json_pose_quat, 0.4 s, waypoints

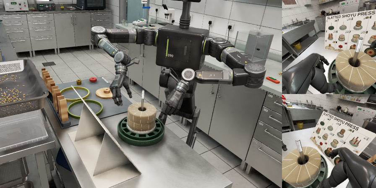R 485 -128 164, 3 40 -92, 100 -8 0, 84, tips 15 -4 124, 23 94 127, 6 95 125, -10 40 66, -22 39 60. L 471 77 139, 7 -42 -90, -98 -18 0, 43, tips 15 -7 124, 15 -86 125, 6 -44 74, -10 -40 66, -22 -39 59. Base. Camera 1427 405 741, -81 -38 -45, -45 89 5
{"right": {"position": [0.485, -0.128, 0.164], "rotation": [0.140, -0.720, -0.663, -0.151], "gripper": 0.084, "thumb": [0.015, -0.004, 0.124], "index": [0.023, 0.094, 0.127], "middle": [0.006, 0.095, 0.125], "ring": [-0.010, 0.040, 0.066], "little": [-0.022, 0.039, 0.060]}, "left": {"position": [0.471, 0.077, 0.139], "rotation": [0.142, 0.750, -0.624, 0.168], "gripper": 0.043, "thumb": [0.015, -0.007, 0.124], "index": [0.015, -0.086, 0.125], "middle": [0.006, -0.044, 0.074], "ring": [-0.010, -0.040, 0.066], "little": [-0.022, -0.039, 0.059]}, "base": [0.000, 0.000, 0.000]}

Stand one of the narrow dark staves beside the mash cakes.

{"right": {"position": [0.511, -0.218, 0.176], "rotation": [0.072, -0.633, -0.768, -0.067], "gripper": 0.048, "thumb": [0.015, 0.017, 0.124], "index": [0.023, 0.079, 0.125], "middle": [0.006, 0.076, 0.125], "little": [-0.021, 0.039, 0.060]}, "left": {"position": [0.457, 0.161, 0.193], "rotation": [0.206, 0.659, -0.699, 0.186], "little": [-0.021, -0.039, 0.059]}}
